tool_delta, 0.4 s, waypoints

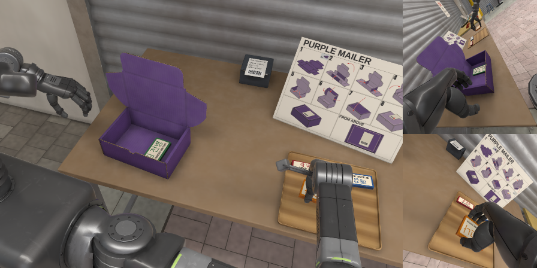R 296 757 497, 0 100 1, 38 -1 93, 50, tips 15 15 124, 21 80 125, 4 80 126, -12 79 122, -27 75 109. L -381 702 731, 18 98 0, -98 18 1, 52, tips 15 -13 124, 21 -80 125, 4 -80 125, -12 -81 121, -28 -83 109. Base. Camera 1651, 0 74 68, 100 -1 0

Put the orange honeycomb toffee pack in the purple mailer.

R629505471500501447486t502542486i499475495m500485497r500494499l500500500 L500500500500500500499t500500500i500500500m500500500r500500500l500500500 B500500500
